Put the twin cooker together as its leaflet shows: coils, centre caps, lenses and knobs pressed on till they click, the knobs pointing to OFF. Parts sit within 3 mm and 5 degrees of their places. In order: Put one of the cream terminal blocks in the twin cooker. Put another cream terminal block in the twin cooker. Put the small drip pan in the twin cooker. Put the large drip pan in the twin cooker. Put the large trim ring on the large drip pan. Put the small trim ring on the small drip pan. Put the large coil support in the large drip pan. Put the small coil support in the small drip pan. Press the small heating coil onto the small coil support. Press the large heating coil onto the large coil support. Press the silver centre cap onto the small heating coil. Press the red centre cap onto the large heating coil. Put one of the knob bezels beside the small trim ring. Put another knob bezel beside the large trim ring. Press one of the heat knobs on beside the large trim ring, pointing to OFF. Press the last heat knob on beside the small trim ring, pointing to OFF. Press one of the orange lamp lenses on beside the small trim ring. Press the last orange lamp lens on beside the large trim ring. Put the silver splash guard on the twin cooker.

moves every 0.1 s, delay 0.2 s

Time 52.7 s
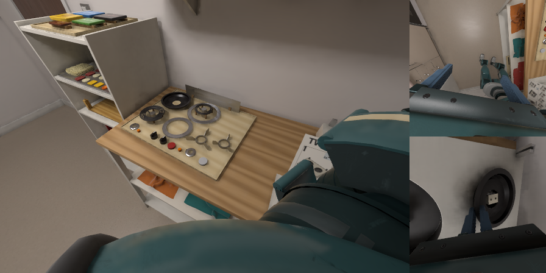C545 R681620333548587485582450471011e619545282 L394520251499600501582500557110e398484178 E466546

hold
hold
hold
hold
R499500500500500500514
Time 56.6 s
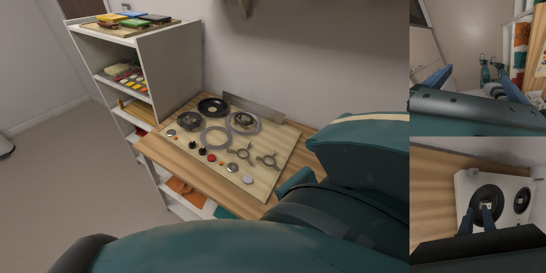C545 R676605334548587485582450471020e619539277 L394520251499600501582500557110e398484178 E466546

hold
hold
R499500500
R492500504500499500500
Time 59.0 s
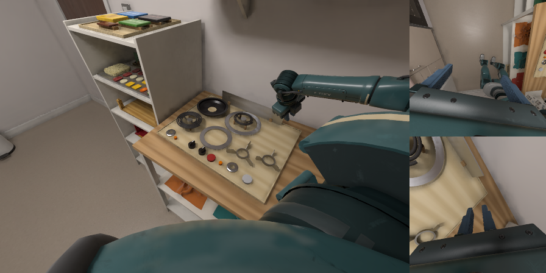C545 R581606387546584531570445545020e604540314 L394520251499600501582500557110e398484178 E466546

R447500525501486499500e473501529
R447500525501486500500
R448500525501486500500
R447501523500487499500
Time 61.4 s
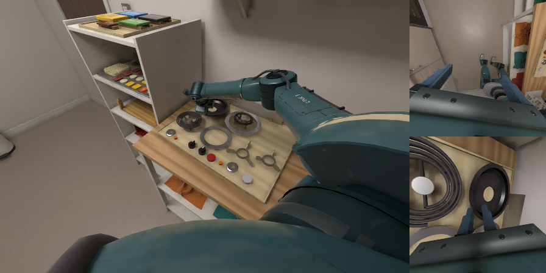C545 R503624420518581556525441577020e545552343 L394520251499600501582500557110e398484178 E466546

R499513498
R501517506
R503518510
R504516511
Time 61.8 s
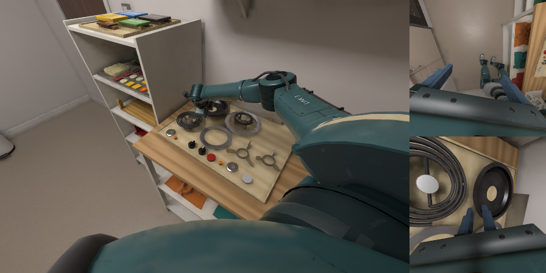C545 R503629420518581555525442577020e544555343 L394520251499600501582500557110e398484178 E466546

R503512508
R502509506
hold
hold
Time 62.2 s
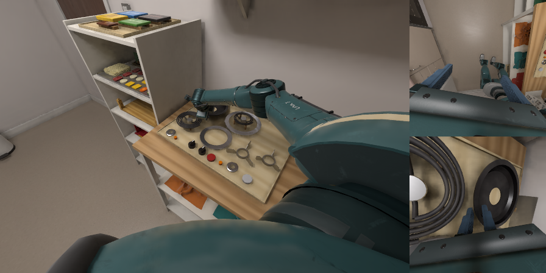C545 R504635423518581555525442577020e539559342 L394520251499600501582500557110e398484178 E466546

hold
R500500500500500500480
hold
R500500500
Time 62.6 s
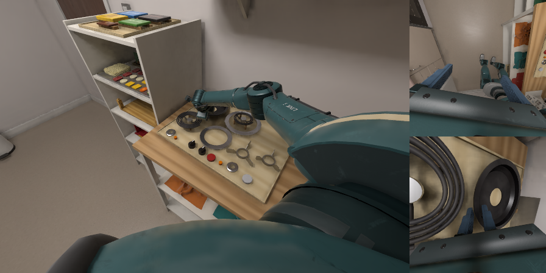C545 R504635424518581555525442577015e539559342 L394520251499600501582500557110e398484178 E466546

hold
hold
hold
R500492500
R500481500
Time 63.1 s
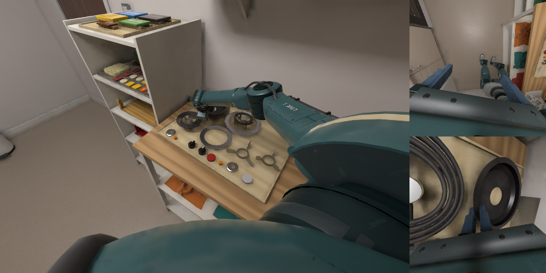C545 R504635424518581555525442577010e539559342 L394520251499600501582500557110e398484178 E466546

R500467501
R501461500
R501471500
hold
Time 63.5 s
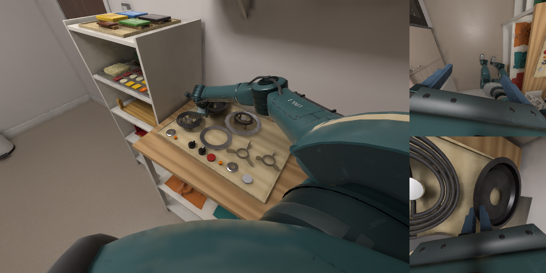C545 R504623424518581555525442577010e544552343 L394520251499600501582500557110e398484178 E466546

hold
hold
hold
R500499500501501499500
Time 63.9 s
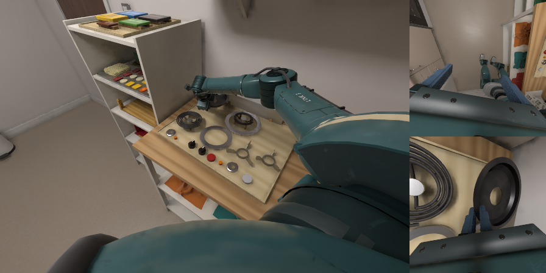C545 R504621424518582555525442578010e545551343 L394520251499600501582500557110e398484178 E466546

hold
R499500500501500500500e501506499
Re504512497
Re503515497
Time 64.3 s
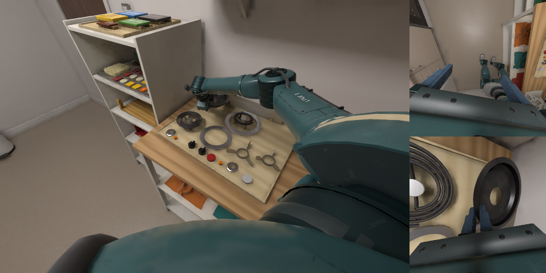C545 R504621424519581555526442577010e545552343 L394520251499600501582500557110e398484178 E466546

Re503513497
Re502513497
R500499500e502513496
Re501508497
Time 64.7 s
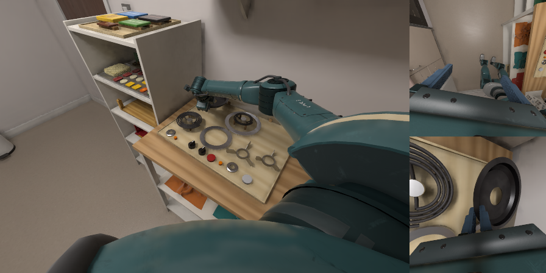C545 R504621424519581555526442577010e546558342 L394520251499600501582500557110e398484178 E466546

hold
hold
R510479496500504500500
R522460491500507500500
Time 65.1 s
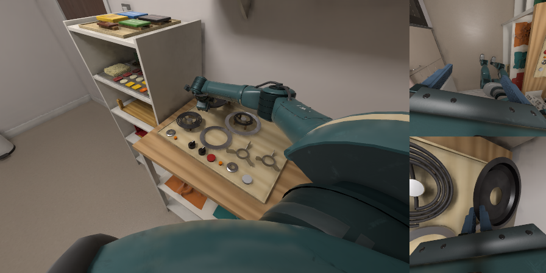C545 R504621424519581555526441577010e546561341 L394520251499600501582500557110e398484178 E466546

R535458486501509500500
R543470482501510500500
R549482479500510500500
R552490477500511500500
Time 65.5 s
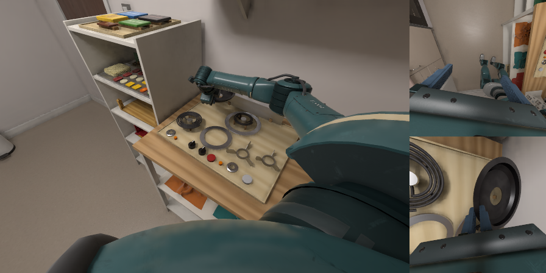C545 R515608419524581554533441574010e561555341 L394520251499600501582500557110e398484178 E466546

R554496476500511499500
R554499475500512499500
R553500474500512500500
R553500474500512500500
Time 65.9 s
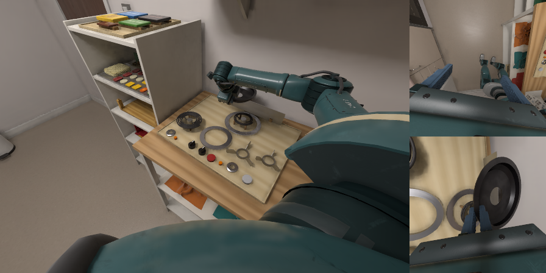C545 R540604408533581549546441566010e579551334 L394520251499600501582500557110e398484178 E466546

R553500473500513500500
R552500473500513500500
R551500472500513499500
R551500472500513499500
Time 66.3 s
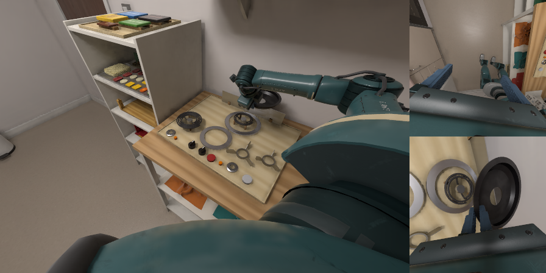C545 R559604398540581543556441558010e594546324 L394520251499600501582500557110e398484178 E466546

R551500471500513500500
R550500471500513500500
R550500470500514499500
R549499469500514499500
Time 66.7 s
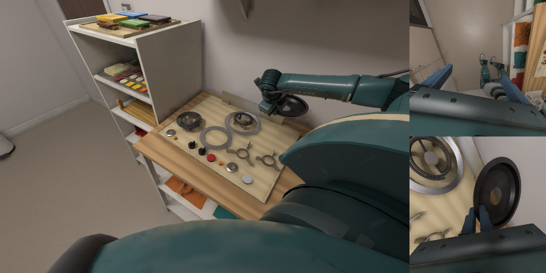C545 R584604384548581533568441545010e605538312 L394520251499600501582500557110e398484178 E466546

R548499469500513500500e515483472
R548500469500513500500e513485472
R548500468500514499500e511483472
R547499468500513499500e509484473
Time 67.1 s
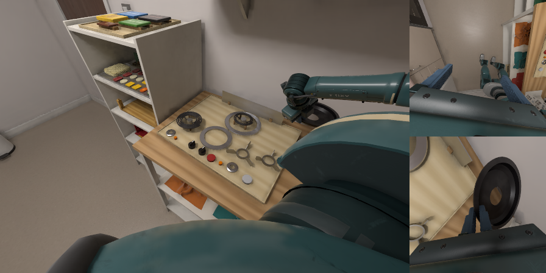C545 R602604372553581524574441532010e612530300 L394520251499600501582500557110e398484178 E466546

R547499468500513500500
R547499467500513500500
R547499466500513499500
R546499467500513499500
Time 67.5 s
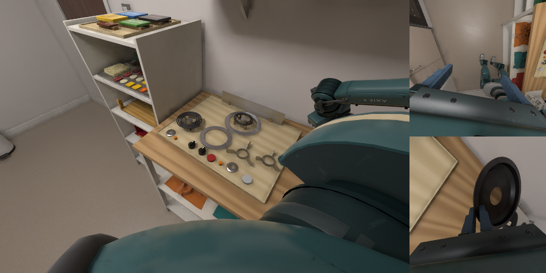C545 R623604358557581513580442516010e616523288 L394520251499600501582500557110e398484178 E466546

R546499467500513499500e502492481
R545500467500513499500e502495481
R546500467500512499500e502497482
R546499467499511499500e501497485
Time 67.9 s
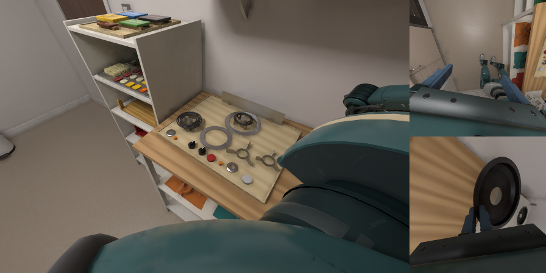C545 R645604342558581500581442499010e617519279 L394520251499600501582500557110e398484178 E466546

R546500467500511499500e501498488
R544503469500511499500e501501492
R534514475500509500500e502507500
R523524482500507499500e503513507
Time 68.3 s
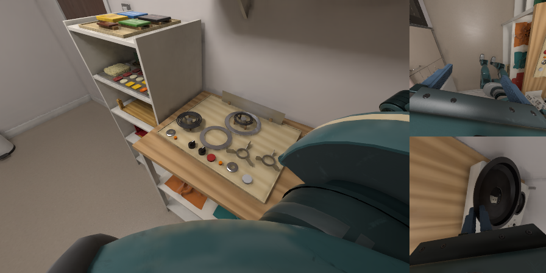C545 R665605327558581490580442485010e617518273 L394520251499600501582500557110e398484178 E466546

R511524491500504499500
R503518496500502499500
R499509499
hold
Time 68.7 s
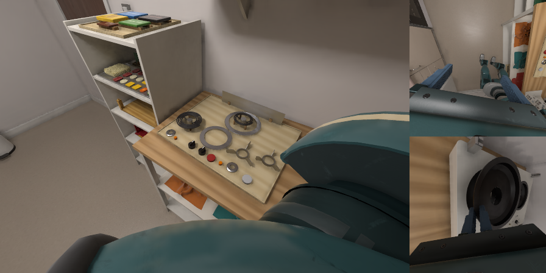C545 R671614322557581486579442479010e618523276 L394520251499600501582500557110e398484178 E466546

hold
hold
hold
R500499500499500499500
hold
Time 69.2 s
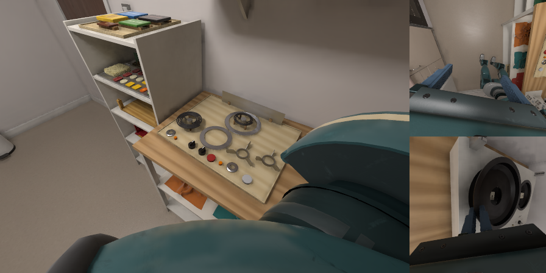C545 R671615322557581486578441479010e618523276 L394520251499600501582500557110e398484178 E466546

hold
R500501499501500504500
R500501498503500508500
R501500498502500506500
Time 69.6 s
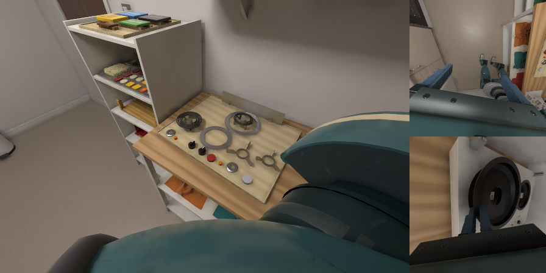C545 R671615322553583486581445479010e618523276 L394520251499600501582500557110e398484178 E466546

hold
hold
hold
R500502500
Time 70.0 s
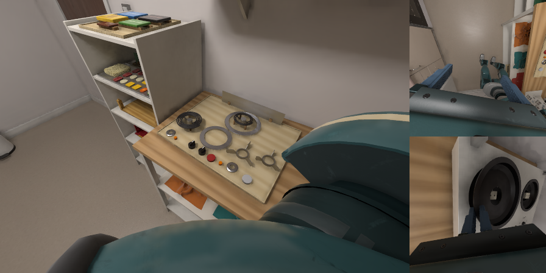C545 R671615322550586487583448478010e618524274 L394520251499600501582500557110e398484178 E466546

R500504500
R500505500
R500504500
R500504500
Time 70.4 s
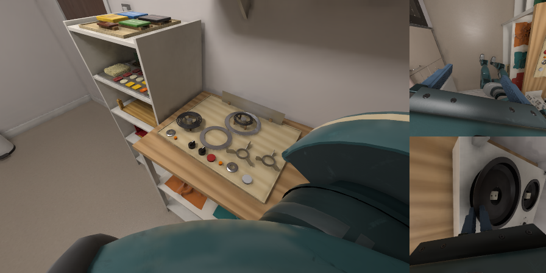C545 R671617322550586487583448478010e618524275 L394520251499600501582500557110e398484178 E466546

R500505500
R500505500
R499505500
R499505500
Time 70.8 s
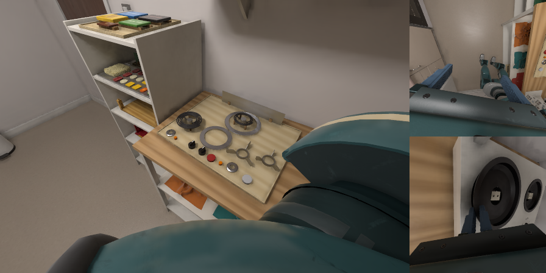C545 R671620322550585487583448478010e618525276 L394520251499600501582500557110e398484178 E466546

R500499500
hold
hold
hold
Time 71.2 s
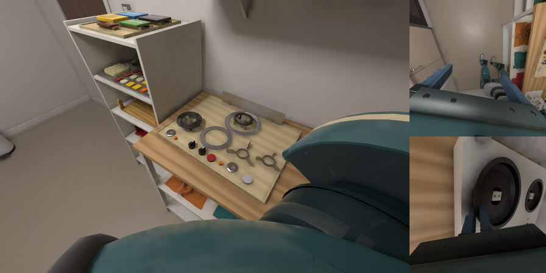C545 R671620322550585487583448478010e618525277 L394520251499600501582500557110e398484178 E466546

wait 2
R500500500500500499515
R499500500500500500504
R498499500500500500506
R495501501500500501500
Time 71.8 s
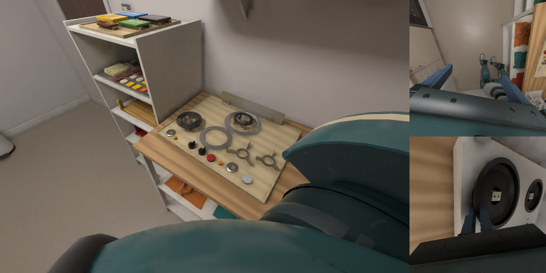C545 R672619322551585487582447478018e618525277 L394520251499600501582500557110e398484178 E466546

R497499501500500500506
R496499501
R496500501
R496499501
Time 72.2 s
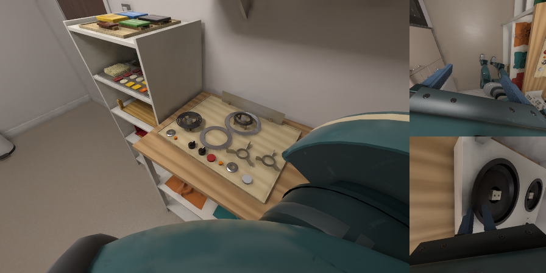C545 R670619322551585487582448478020e618525277 L394520251499600501582500557110e398484178 E466546

R495497501
R494493501
R494489501
R497485501
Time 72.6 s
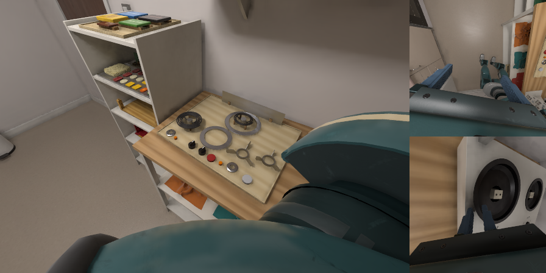C545 R668617322551585487583448478020e618523276 L394520251499600501582500557110e398484178 E466546

R498483502
R490482509500500502500
R480483517
R470489526501501503500e500502508
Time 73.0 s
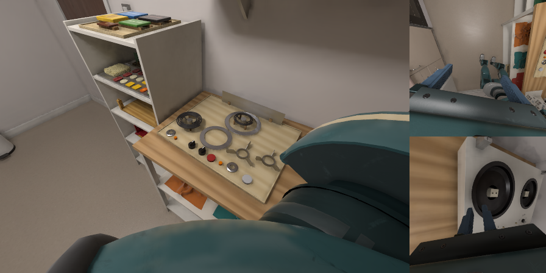C545 R665611324550586487583449478020e618520274 L394520251499600501582500557110e398484178 E466546

R463497533501501505500e500508515
R459501536501501506500e499509520
R458502535501501506509e498509522
R457501536502501506500e498512522
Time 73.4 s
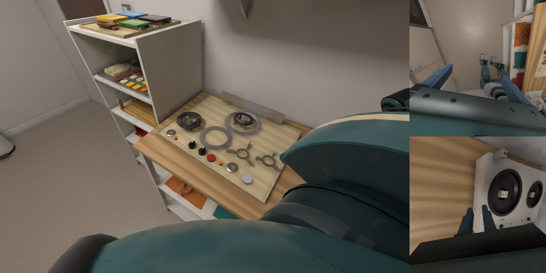C545 R651608337544589488586454476020e617522279 L394520251499600501582500557110e398484178 E466546

R458500535502500507500
R459500534502500507500
R458501535502501507500
R458501534502501507500
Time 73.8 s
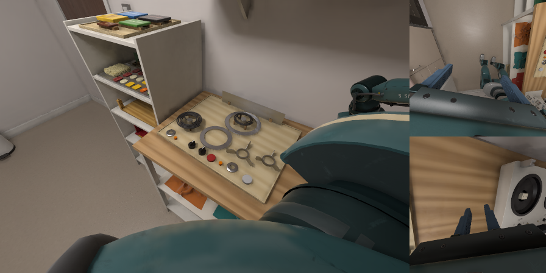C545 R630608354534594491590465474029e616527289 L394520251499600501582500557110e398484178 E466546

R458501534502501507500
R457500534502501507500
R457500534502500507500
R458500534502500506500
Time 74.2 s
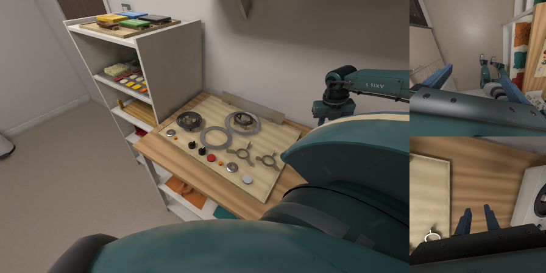C545 R612608369524597493593475472029e612532301 L394520251499600501582500557110e398484178 E466546

R458501535502501506500
R458501535502501507500
R458500535502501507500
R458501535502501506500
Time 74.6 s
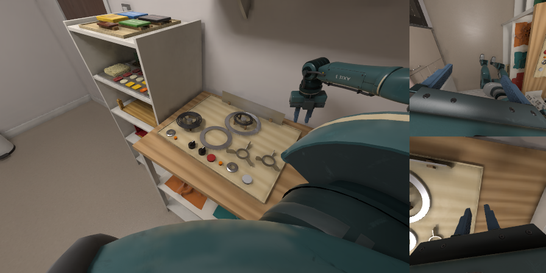C545 R596609382515599495594484471029e604539314 L394520251499600501582500557110e398484178 E466546

R458504534502500506500
R461513532503500506500e470510528
R465522530503501505500e468511525
R474529522502501504500
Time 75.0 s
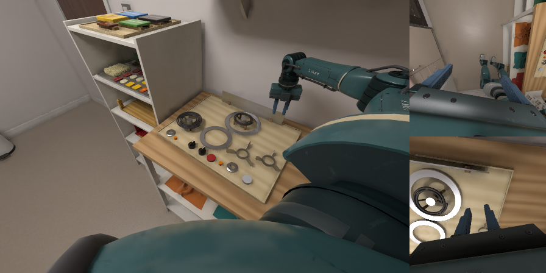C545 R578612397506600497595494470029e592545326 L394520251499600501582500557110e398484178 E466546

R483534513501500504500
R491527506
R496518502501500501500
R500509500
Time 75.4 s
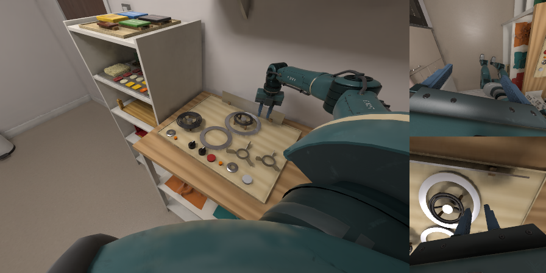C545 R569624404500600499595499469029e582551333 L394520251499600501582500557110e398484178 E466546

R500503500
hold
hold
hold
hold
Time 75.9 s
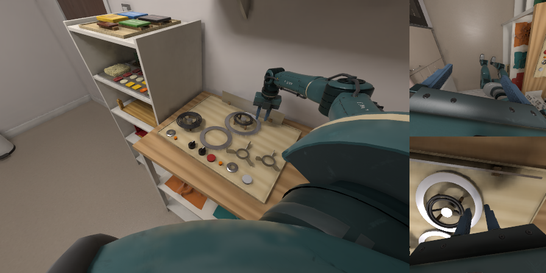C545 R569626404500600500595500469029e581552333 L394520251499600501582500557110e398484178 E466546

hold
R501507500
R501515500
R501521501501500500500
R501523501
R501520500
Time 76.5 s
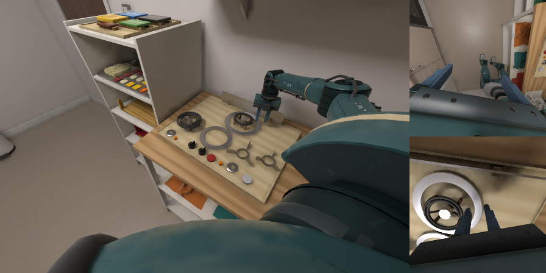C545 R570632404500600500595500469029e580555333 L394520251499600501582500557110e398484178 E466546

R500514500
R500507500
hold
R501500500
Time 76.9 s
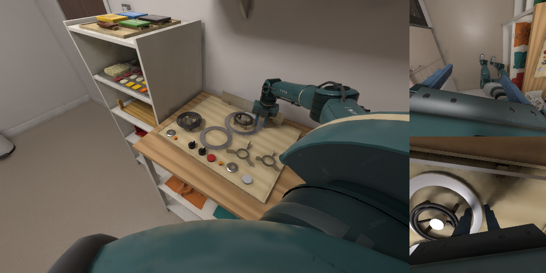C545 R570638404500600500595500469029e577558334 L394520251499600501582500557110e398484178 E466546

R501500500500500500483
hold
hold
hold
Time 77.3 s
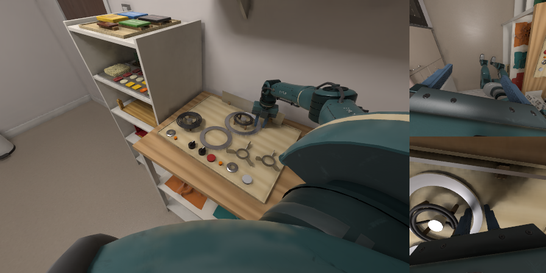C545 R570638404500600500595500469022e577558334 L394520251499600501582500557110e398484178 E466546

hold
hold
R500491500
R500481500
R500467500
